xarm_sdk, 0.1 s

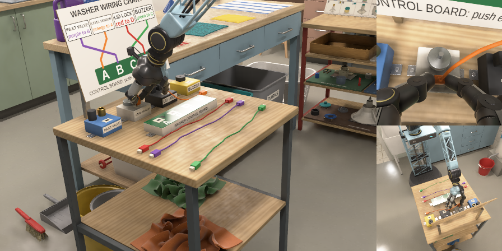R 1022 57 73, 57 -10 -82, -6 -99 9, 11, tips 0 -18 175, 30 108 170, 0 16 178, -30 106 171. Base. Camera 40 1140 619, 53 -74 -41, -82 -57 -5
arm.set_servo_cartesian([1021.6, 56.7, 73.4, 174.0, -34.9, 0.2])
arm.set_gripper_position(61)
arm.move_thumb(0.0, -17.9, 175.4)
arm.move_index(30.3, 107.9, 170.2)
arm.move_middle(0.0, 16.3, 178.3)
arm.move_ring(-30.3, 105.8, 170.8)
base.move(0.0, 0.0, 0.0)

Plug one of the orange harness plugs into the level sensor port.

arm.set_servo_cartesian([1021.7, 56.8, 64.2, 174.1, -34.7, 0.2])
arm.set_gripper_position(2)
arm.move_thumb(0.0, 6.0, 164.1)
arm.move_index(30.3, 105.9, 171.2)
arm.move_middle(0.0, -22.1, 157.6)
arm.move_ring(-30.3, 97.8, 175.8)
